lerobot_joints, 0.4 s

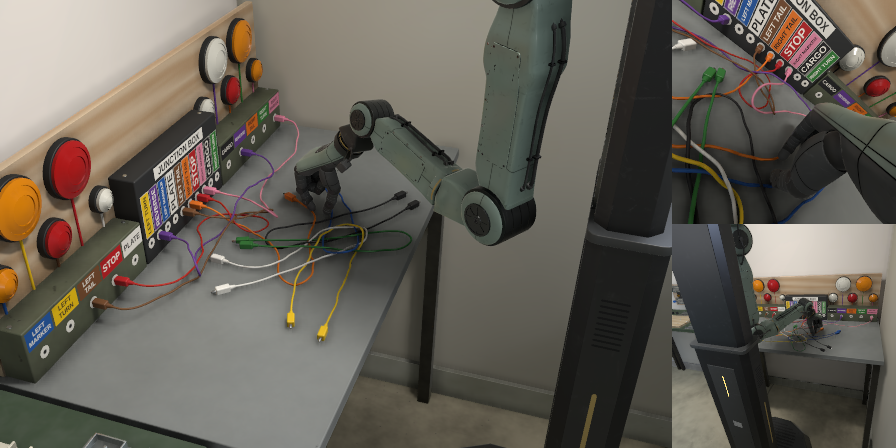R joints 33 -5 109 12 -69 -26, 491 -203 22, -1 -7 -100, 99 -15 0, 8, tips 20 37 148, 21 75 151, 8 52 90, -13 49 80. Torso joints 761. Base. Camera -56 1116 880, 30 -79 -54, -94 -35 -1
{"j1.pos": 33.0, "j2.pos": -4.7, "j3.pos": 108.8, "j4.pos": 12.1, "j5.pos": -68.8, "j6.pos": -26.5, "grip.pos": 7, "thumb_x.pos": 19.7, "thumb_y.pos": 37.0, "thumb_z.pos": 148.5, "index_x.pos": 20.7, "index_y.pos": 75.1, "index_z.pos": 150.6, "middle_x.pos": 8.1, "middle_y.pos": 52.4, "middle_z.pos": 89.9, "ring_x.pos": -13.5, "ring_y.pos": 48.8, "ring_z.pos": 80.0, "t1.pos": 760.7, "forward.pos": 0.0, "left.pos": 0.0, "turn_left.pos": 0.0}

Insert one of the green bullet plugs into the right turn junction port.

{"j1.pos": 32.9, "j2.pos": -4.4, "j3.pos": 110.6, "j4.pos": 11.9, "j5.pos": -70.9, "j6.pos": -25.9, "grip.pos": 9, "thumb_x.pos": 19.7, "thumb_y.pos": 35.5, "thumb_z.pos": 148.5, "index_x.pos": 20.8, "index_y.pos": 76.5, "index_z.pos": 149.4, "middle_x.pos": 8.1, "middle_y.pos": 52.4, "middle_z.pos": 90.0, "ring_x.pos": -13.5, "ring_y.pos": 48.3, "ring_z.pos": 79.3, "t1.pos": 760.7, "forward.pos": 0.1, "left.pos": 0.0, "turn_left.pos": 0.0}
